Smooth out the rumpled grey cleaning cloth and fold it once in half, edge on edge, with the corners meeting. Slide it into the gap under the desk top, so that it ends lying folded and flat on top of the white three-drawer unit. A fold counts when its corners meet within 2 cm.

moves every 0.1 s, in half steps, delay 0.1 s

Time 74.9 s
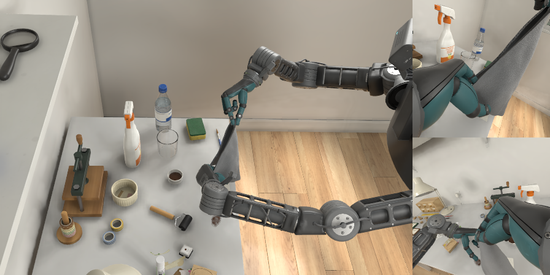C545 R536743512502564423400500497000t515540625i517552626m506545563r490543556e611766601 L529789492552566555572500431022t515479624i515427625m506457574r490459566e608764435

hold
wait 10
L498500499t501494500i500505500
L496500499498500501500
L494500500t500494500i499505500
L491498502497500503500t500496500i500505500
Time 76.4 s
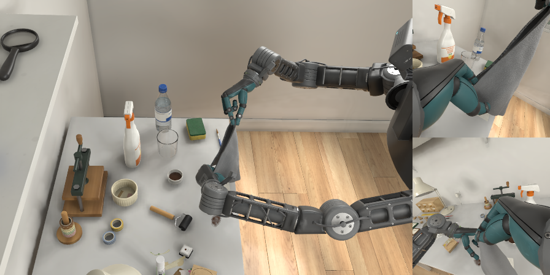C545 R536743512502564423400500497000t515540625i517552626m506545563r490543556e611766601 L528789492552567554572500431014t515474624i515432625m506457574r490459566e608763436

L491498502497500503500t500496500i500505500
L492500500497500503500t500496500i501506500
L492500500497498503500t499496500i500506500
L489498501497498503500t499496500i500506500
L489500501495498503500t500496500i501506500
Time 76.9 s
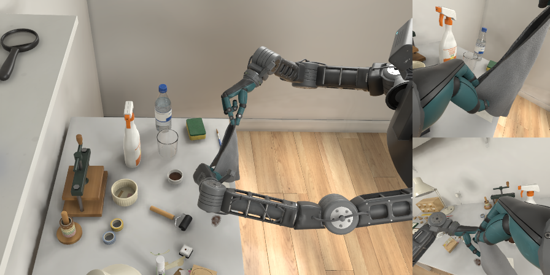C545 R536743512502564423400500497000t515540625i517552626m506545563r490543556e611766601 L526789492549569553573500432004t515468624i516440626m506457574r490459566e607760438

L491500502495500503500t500495500i501506500
L494500500497500503500t500495500i500506500
L496500501t500495500i500506499
L498502501499500502500t500495500i501507499
Lt500494499i501507498
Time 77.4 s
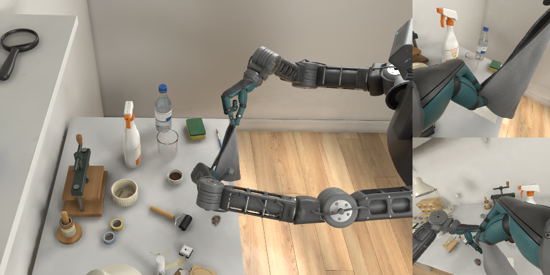C545 R536743512502564423400500497000t515540625i517552626m506545563r490543556e611766601 L524789492548572551573500432000t515463625i516446626m506457574r490459566e606757441

Lt500492499
Lt501490497i502509497
Lt502477491i504522491m500500497r500500498
Lt504465482i507535481r500500497
Lt505461479i508537477m500500497
Lm500500497r500500497
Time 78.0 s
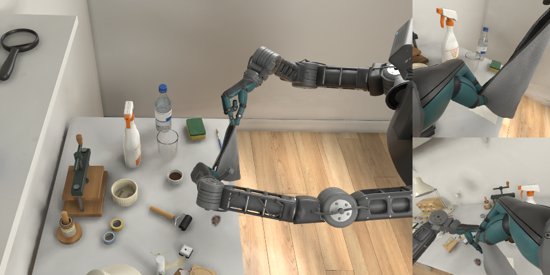C545 R536743512502564423400500497000t515540625i517552626m506545563r490543556e611766601 L524789492547572551573500432000t515462625i517448626m506457572r490459564e606757441

Lm500500497r500500497
Li508537478m500500497
Lm500500497r500500497
Lm500500497
Lm500500497r500499497
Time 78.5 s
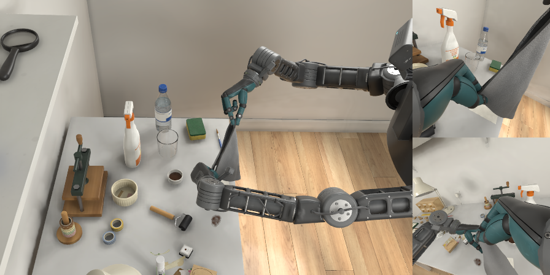C545 R536743512502564423400500497000t515540625i517552626m506545563r490543556e611766601 L524789492547572551573500432000t515461625i516448626m506456567r490459559e606757441

Lm500500497
Lr500499498
Lm500499498r500499498
Lr500499499
Lm500499499r500499499
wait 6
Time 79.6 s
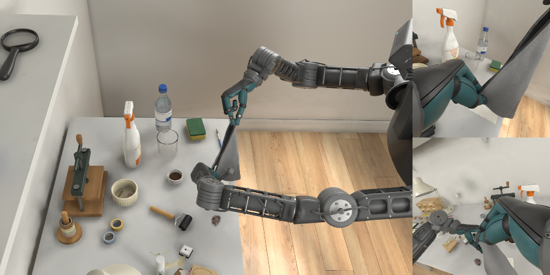C545 R536743512502564423400500497000t515540625i517552626m506545563r490543556e611766601 L524789492547572551573500432000t515461625i516448626m506455563r490457555e606757441

hold
hold
hold
hold
hold
hold
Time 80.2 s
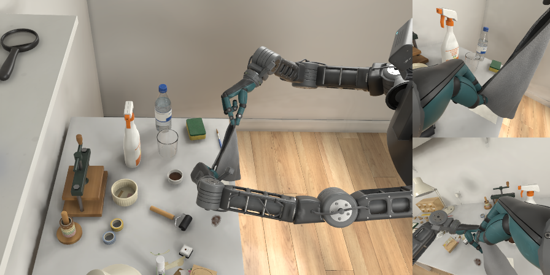C545 R536743512502564423400500497000t515540625i517552626m506545563r490543556e611766601 L524789492547572551573500432000t515461625i516448626m506455563r490457555e606757441

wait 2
R498502499 L499498496500496500500
R496502499 L499496489500490500500
R495506496500502500500 L497494480502484499500
R493506496500504500500 L497490474505478497500
R491510495502504501500 L497488468507472498500e528542427
